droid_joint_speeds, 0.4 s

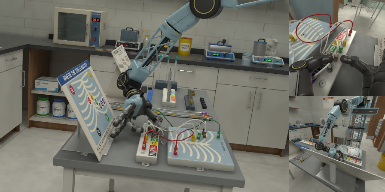R joints 29 100 -1 46 -138 -86 113, 685 -140 845, -19 86 -48, 97 23 2, 17, tips 0 -22 158, 30 125 157, 0 19 160, -30 122 159. Torso joints 829. Camera 908 1137 1298, -15 -96 -24, -99 13 9

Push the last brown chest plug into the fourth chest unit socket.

[-0.20, -0.38, -0.22, 0.59, 0.15, 0.44, -0.12, 0.89, 0.000, 0.000, 0.000, 0.000, 0.000, 0.000, 0.000, 0.000, 0.000, 0.000, -0.002, 0.002, -0.001]
